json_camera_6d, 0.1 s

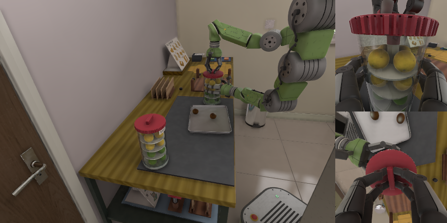R 293 -262 1204, 7 87 49, -88 -18 44, 6, tips 18 -13 146, 18 10 145, -18 13 146, -18 -9 145. L 303 -175 1249, -60 -33 73, 80 -36 49, 113, tips 19 66 148, 18 -62 148, -18 -62 148, -18 65 147. Base. Camera 632, -8 -86 -50
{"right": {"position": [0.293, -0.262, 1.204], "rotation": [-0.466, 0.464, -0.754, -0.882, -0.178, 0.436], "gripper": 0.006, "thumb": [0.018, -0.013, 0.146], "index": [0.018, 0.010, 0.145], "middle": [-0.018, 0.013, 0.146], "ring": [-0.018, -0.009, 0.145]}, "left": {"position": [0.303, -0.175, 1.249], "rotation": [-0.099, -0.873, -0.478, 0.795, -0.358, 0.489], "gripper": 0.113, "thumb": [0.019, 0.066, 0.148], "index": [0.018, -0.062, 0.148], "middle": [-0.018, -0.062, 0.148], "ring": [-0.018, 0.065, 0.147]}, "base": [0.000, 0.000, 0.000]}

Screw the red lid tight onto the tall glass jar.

{"right": {"position": [0.294, -0.260, 1.205], "rotation": [-0.490, 0.459, -0.741, -0.869, -0.191, 0.456], "gripper": 0.000, "thumb": [0.018, 0.021, 0.125], "index": [0.017, -0.030, 0.115], "middle": [-0.019, -0.034, 0.111], "ring": [-0.019, 0.028, 0.120]}, "left": {"position": [0.304, -0.175, 1.249], "rotation": [-0.100, -0.874, -0.475, 0.786, -0.362, 0.501], "gripper": 0.098, "thumb": [0.019, 0.033, 0.151], "index": [0.018, -0.001, 0.140], "middle": [-0.018, -0.001, 0.140], "ring": [-0.018, 0.001, 0.139]}, "base": [0.000, 0.000, 0.000]}
